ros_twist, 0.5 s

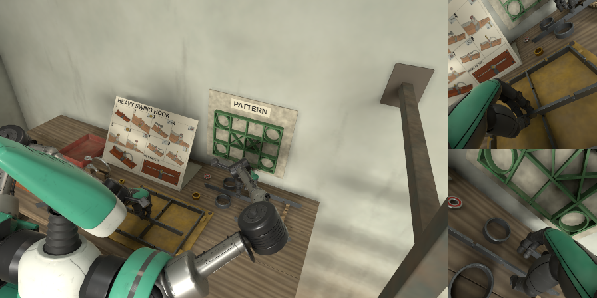R 669 -316 45, -1 1 -100, 99 -16 -1, 40, tips 15 20 125, 24 74 125, 6 74 125, -10 40 66, -21 39 60. L 422 -21 63, 1 -6 -100, -100 7 -2, 0, tips 13 -38 124, 28 -50 125, 4 -54 125, -9 -41 58, -20 -38 54. Base. Camera -197 -429 851, 80 18 -57, 26 -96 6

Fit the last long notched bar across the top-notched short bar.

right_twist: {linear: {x: -0.003, y: 0.002, z: -0.013}, angular: {x: -0.03, y: 0.00, z: 0.00}}
right_gripper: {position: 0.026}
right_thumb: {thumb_x: 0.000, thumb_y: 0.016, thumb_z: 0.000}
right_index: {index_x: 0.000, index_y: -0.012, index_z: 0.000}
right_middle: {middle_x: 0.001, middle_y: -0.017, middle_z: 0.000}
right_ring: {ring_x: 0.000, ring_y: 0.000, ring_z: 0.000}
right_little: {little_x: 0.000, little_y: 0.000, little_z: 0.000}
left_twist: {linear: {x: -0.002, y: -0.002, z: -0.008}, angular: {x: 0.04, y: -0.02, z: 0.07}}
left_gripper: {position: 0.000}
left_thumb: {thumb_x: 0.000, thumb_y: 0.000, thumb_z: 0.000}
left_index: {index_x: 0.000, index_y: 0.000, index_z: 0.000}
left_middle: {middle_x: 0.000, middle_y: 0.000, middle_z: 0.000}
left_ring: {ring_x: 0.000, ring_y: 0.000, ring_z: 0.000}
left_little: {little_x: 0.000, little_y: 0.000, little_z: 0.000}
cmd_vel: {linear: {x: 0.000, y: 0.000}, angular: {z: 0.000}}
